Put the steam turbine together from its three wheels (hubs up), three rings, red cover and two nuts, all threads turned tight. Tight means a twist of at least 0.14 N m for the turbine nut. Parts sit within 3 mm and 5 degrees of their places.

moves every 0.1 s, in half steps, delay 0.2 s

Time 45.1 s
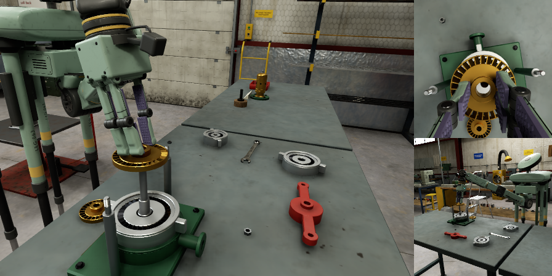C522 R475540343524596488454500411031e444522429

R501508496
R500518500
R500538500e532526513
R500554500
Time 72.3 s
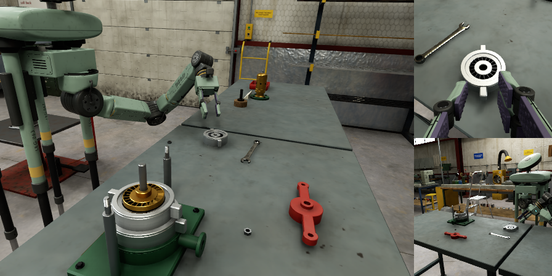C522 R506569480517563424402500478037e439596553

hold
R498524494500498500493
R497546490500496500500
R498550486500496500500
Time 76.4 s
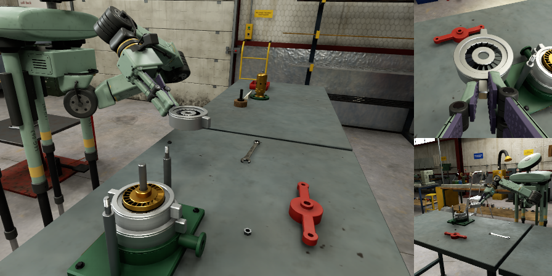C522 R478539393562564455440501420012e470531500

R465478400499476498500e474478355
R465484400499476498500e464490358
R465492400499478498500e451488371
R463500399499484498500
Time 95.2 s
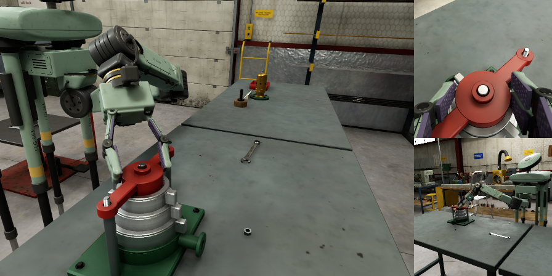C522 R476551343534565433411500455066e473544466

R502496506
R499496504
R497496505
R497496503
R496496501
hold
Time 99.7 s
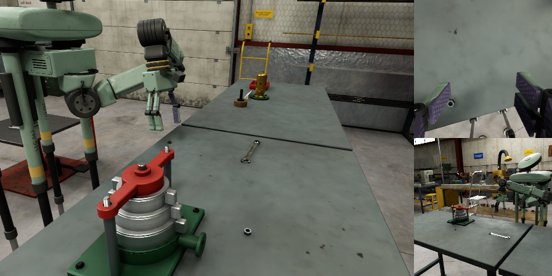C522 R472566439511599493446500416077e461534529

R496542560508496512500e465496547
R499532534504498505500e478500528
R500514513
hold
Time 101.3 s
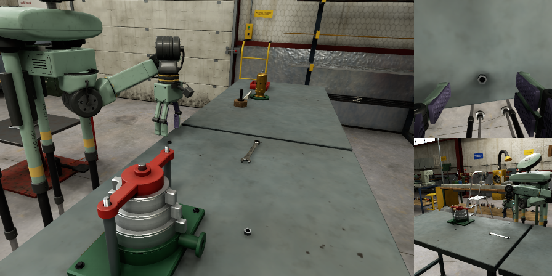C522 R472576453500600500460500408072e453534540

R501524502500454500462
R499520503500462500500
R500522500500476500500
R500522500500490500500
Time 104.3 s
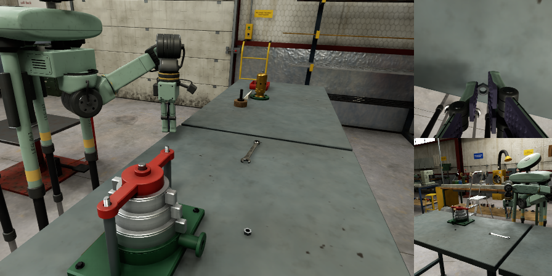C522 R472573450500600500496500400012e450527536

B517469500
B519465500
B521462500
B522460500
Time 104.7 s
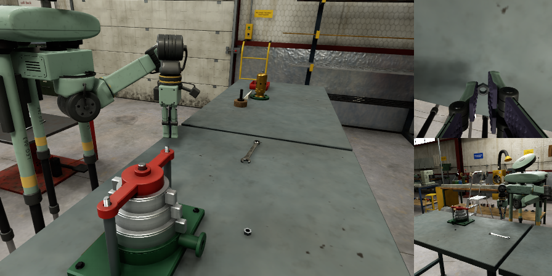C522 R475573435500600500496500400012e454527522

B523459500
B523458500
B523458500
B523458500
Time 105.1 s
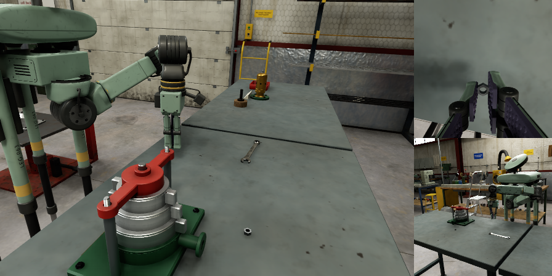C522 R480574416500600500496500400012e458527502

B521462501
B519466501
B517469500
B514473500
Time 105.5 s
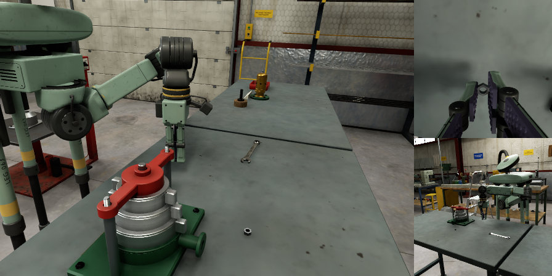C522 R484574397500600500496500400012e462527484

B512478500
B509484500
B506491500
B502496500
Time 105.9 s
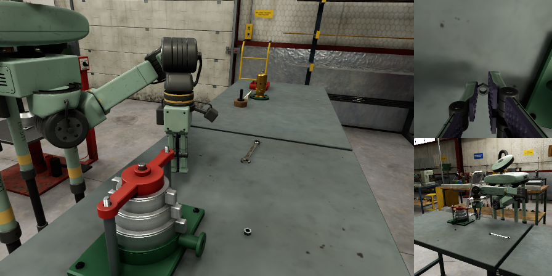C522 R487574386500600500496500400012e465527473

hold
hold
hold
hold
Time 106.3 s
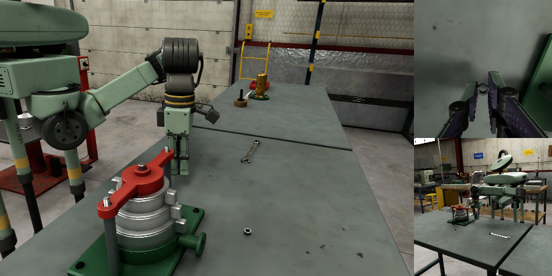C522 R487573385500600500496500400012e465527472

R499478498
R499452496
R497428490
R496416482
R496410474e504462461
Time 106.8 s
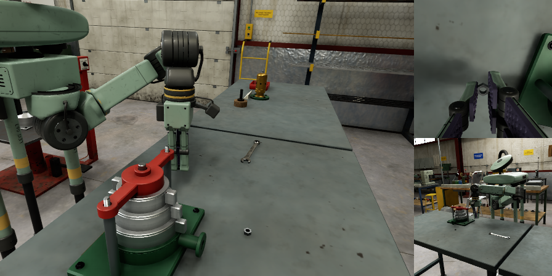C522 R487567385500600500496500400012e464523470

R493412465e524480450
R490420457e528482443
R488426445
R487440435e515466430
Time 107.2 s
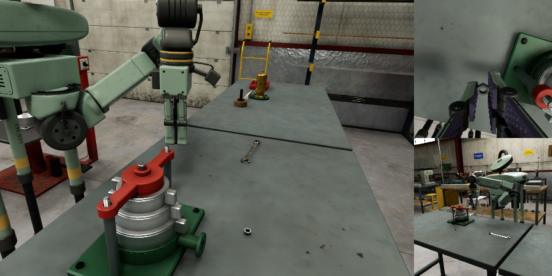C522 R485548379500600500496500400012e467517460

R486458431e528488426
R491490446e529506446
R495514466
R498516486
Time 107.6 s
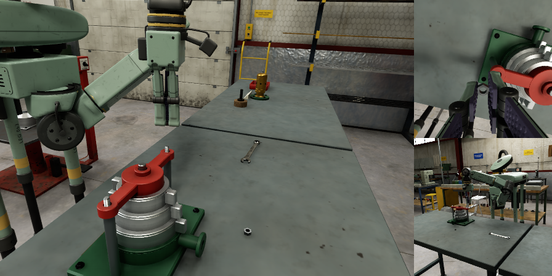C522 R482537365500600500496500400012e472513446

hold
hold
R500500500
hold
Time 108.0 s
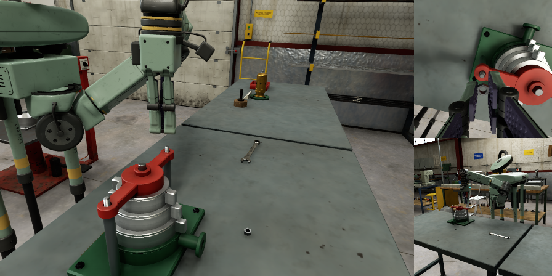C522 R482539363500600500496500400012e472513445

R504508501
R509518501
R509528501
R504534501
R500532500
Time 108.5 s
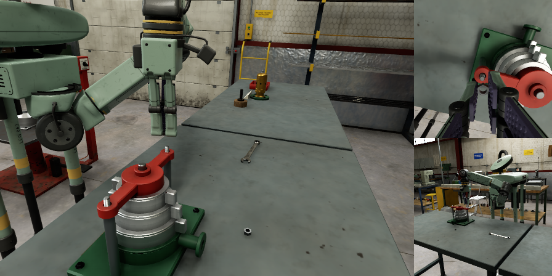C522 R483542363500600500496500400012e473515446

R498522501
R500514500
R500508500
R500504500
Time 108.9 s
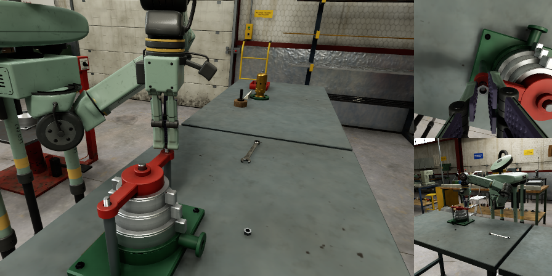C522 R483547363500600500496500400012e474517447

hold
hold
R500502500500544500500
R500502500500586500500
R500502500500604500500
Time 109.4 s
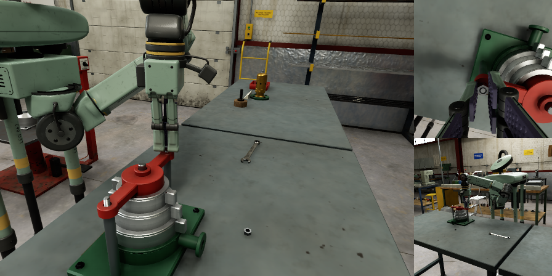C522 R483548363500600500493500400012e475519447

R500502500500606500500e520528489
R500502500500608500500e508512498
R500502500500606500500e502502499
R500502500500608500500e500502500
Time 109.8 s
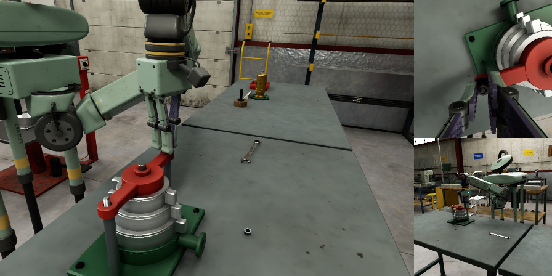C522 R483548363500600500427500432012e480525444

R500502500500608500500e500500500
R501502502500608500500e500502500
R503502501500606500500e501500502
R503502501500606500500e497494503
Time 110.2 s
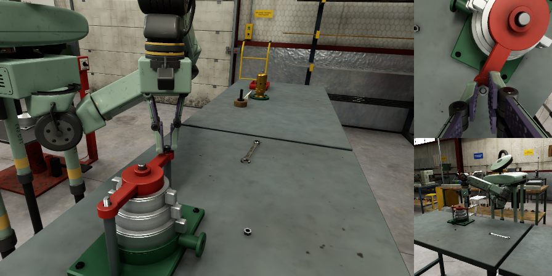C522 R483548363500600500400500505012e480525444

R503502501500606500500e502502499
R503502501500606500500e501504497
R503502501500606500500e498498501
R503502501499604498500e502502499
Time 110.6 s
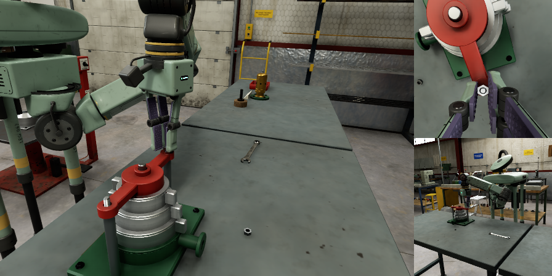C522 R483548363500600500433500574012e480525444

R503502501499604498500e503504497
R504502499500608500500e498496501
R504502499500606500500e494492502
R504502499499606498500e502504499
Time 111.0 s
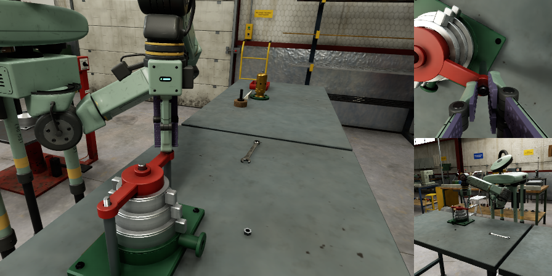C522 R483548363500600500504500600012e480525444

R504502499499604498500e502502499
R504502499499608498500e509514495
R504502499499598498500
R504500499500562500500
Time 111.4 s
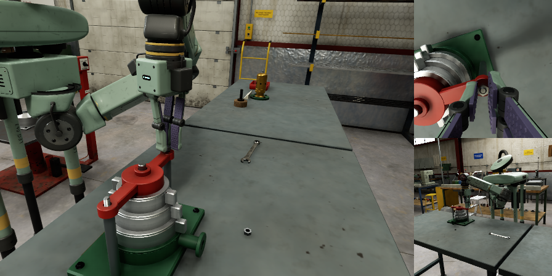C522 R483548363500600500573500568012e480526444

hold
hold
hold
R501500497497500499510
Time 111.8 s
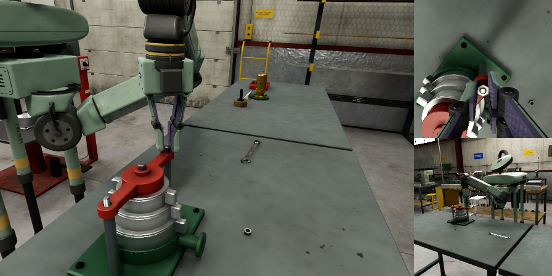C522 R483548363500600501593500536012e483530442

R501500497497500499509
hold
hold
R500500500
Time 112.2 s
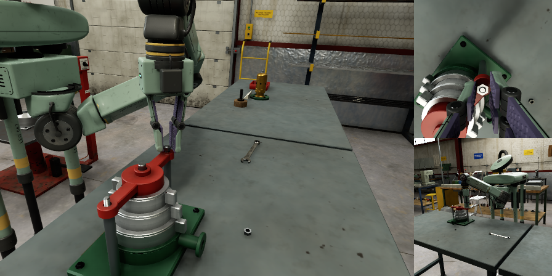C522 R483548363500600500593500536022e483530442

hold
R500500500500476500500e490482508
R500500500500432500500
R500500500500400500500
R500500500500392500500e463446521
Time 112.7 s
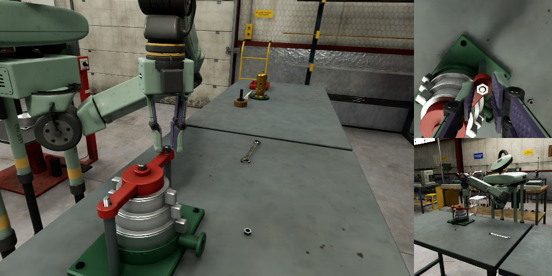C522 R483548363500600500588500548021e481526444

R501500502500392500500
R501498502500392500500e478472509
R500498500498392501500e498498501
R502502499498392501500e502502499
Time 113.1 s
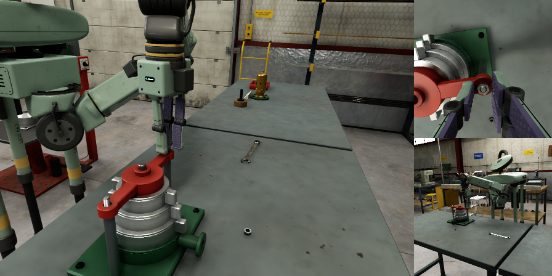C522 R483548363501600500527500596021e474517447

R500502500500390500500e500498500
R498500501500392500500e500500500
R500500500500390500500e504504499
R500500500500388500500e496494501
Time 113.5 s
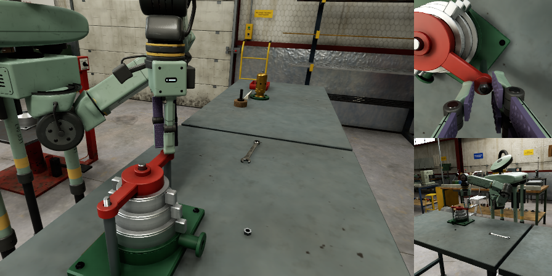C522 R483548363500600500450500587021e474517447

R500500500500388500500e494492502
R500500500500392500500e498500501
R500500500498390501500e500502500
R500500500500392500500e498498501
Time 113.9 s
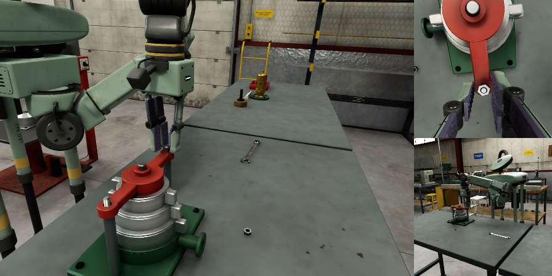C522 R483548363500600500403500523021e473516447

R500498500500392500500e500498500
R500498500500390500500e504504499
R500500500500390500500e502502499
R500502500500390500500e498498501
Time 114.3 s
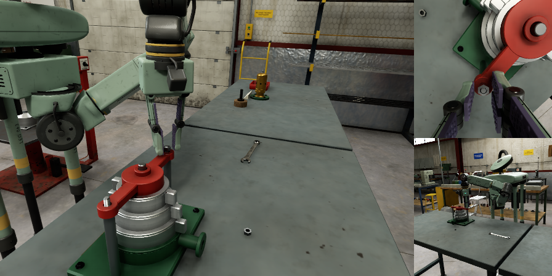C522 R483548363500600500415500447021e473516447

R500500500500388500500e498498501
R500500500500390500500e502504499
R500500500500390500500e502502499
R500500500500390500500e498498501
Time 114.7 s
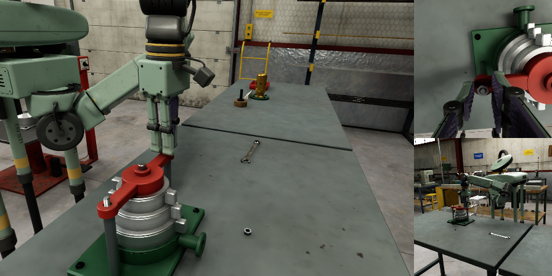C522 R483548363500600500480500402021e473516447

R500500500500390500500e500498500
R500500500500392500500e504504499
R500500500500414500500e502502499
R500500500500458500500
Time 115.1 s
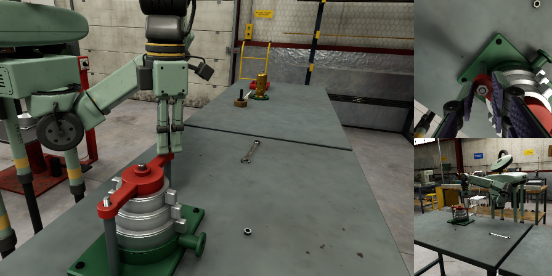C522 R483548363500600500557500418021e474516447

hold
hold
R500500500500500500500
hold
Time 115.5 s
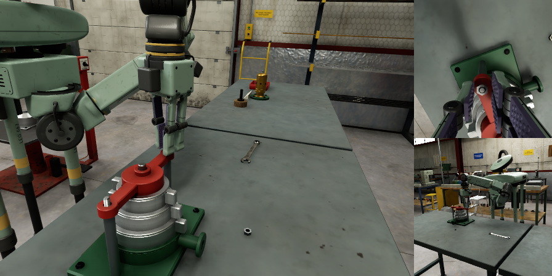C522 R483548363500600500578500438021e473516447

hold
R500500500500500500479
hold
hold
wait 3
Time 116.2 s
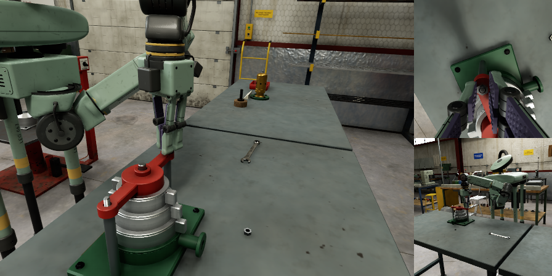C522 R483548363500600500578500438013e473516448

hold
hold
R502500499500524500500
R502500499500566500500
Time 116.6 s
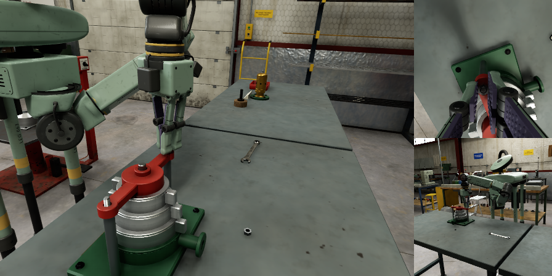C522 R483548363500600500578500438011e473516448

R502500499500598500500e537552484
R502500499500608500500e532546483
R502500499498608501500e516522491
R502500499498608501500e502504499
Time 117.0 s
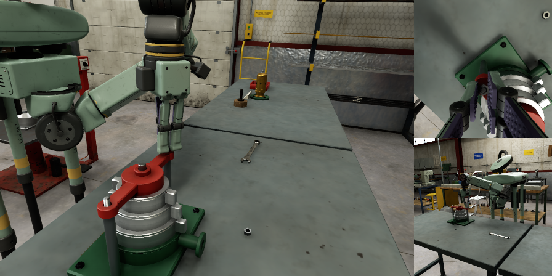C522 R483548363500600501537501407011e479524445

R502500499500610500500e502502499
R502500499500610500500e502504499
R500500500498608501500e500500500
R500500500500608500500e495494504
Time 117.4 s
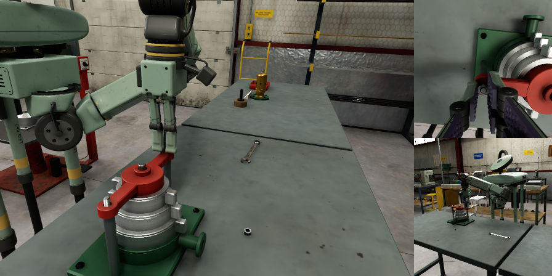C522 R483548363500600501460500408011e480525444

R500500500500608500500e502504499
R500500500500610500500e504506499
R500500500500606500500e498498501
R500500500500608500500e497496503
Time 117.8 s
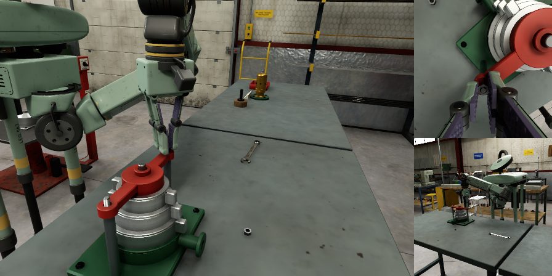C522 R483548363500600500406500466011e480525444

R500500500500610500500e502504499
R500500500500608500500e502502499
R501500502500608500500e500500500
R501498502500608500500e500500500
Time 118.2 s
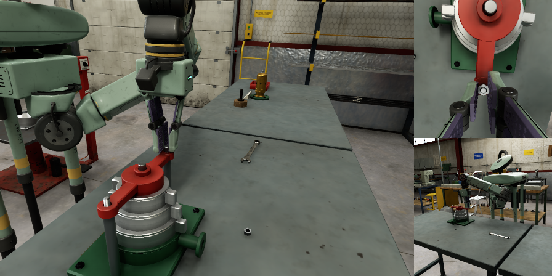C522 R483549363500600500410500543011e480525444

R501498502500608500500e498498501
R501498502500608500500e495492504
R503498501500608500500e501500497
R503498501500608500500e503504497
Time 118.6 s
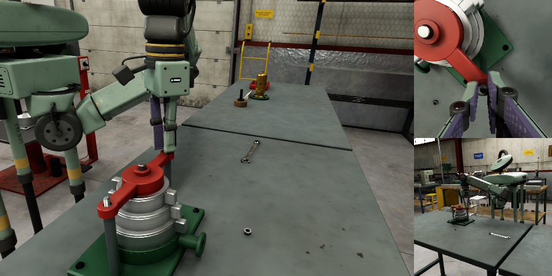C522 R483549363500600500468500595011e479525445

R503498501500608500500e498498501
R503498501500610500500e496494501
R503498501500608500500e502502499
R503498501500608500500
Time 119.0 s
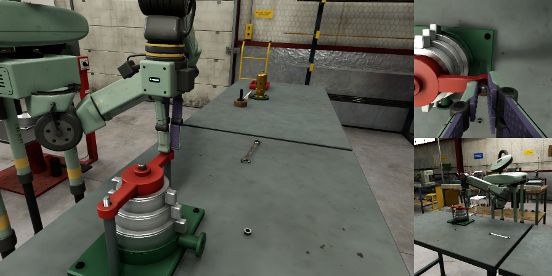C522 R483549363500600500545500589011e480525445

R503498501499584498500e518528486
R503498501499542498500
hold
hold
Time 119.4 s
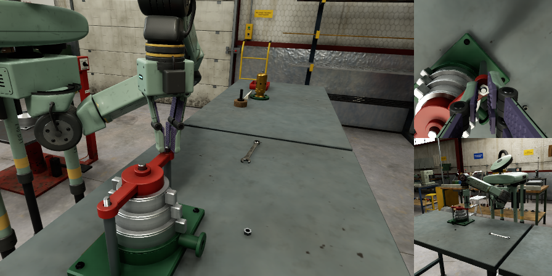C522 R483549363500600500591500541011e482529443

R504498501500498500510
hold
hold
R500500500
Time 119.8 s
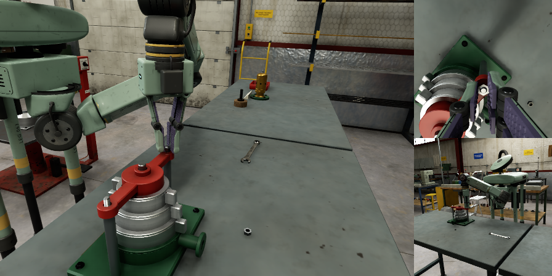C522 R483549363499600500592501540013e482529443

R497500499499492498500
R500500500499456498500
R500500500500416500500
R500500500500394500500e465448522
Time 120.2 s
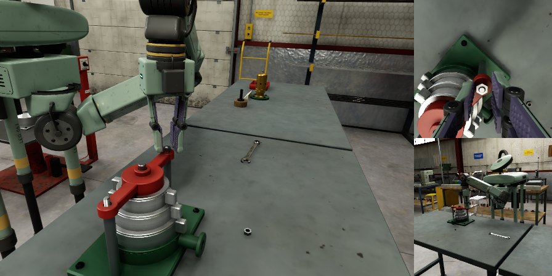C522 R483548363500600500589500546021e481528443

R500500500500390500500
R500498500500392500500e471462514
R500498500498390501500e485480507
R500500500498392501500e495496504
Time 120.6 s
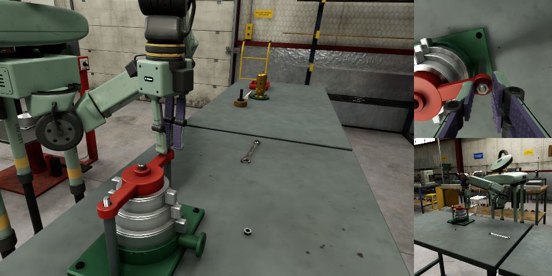C522 R483549363500600500543499590021e476520447

R501502502500390500500e503504501
R500500500500388500500e504506499
R500500500500390500500e496494501
R500500500500392500500e494494502
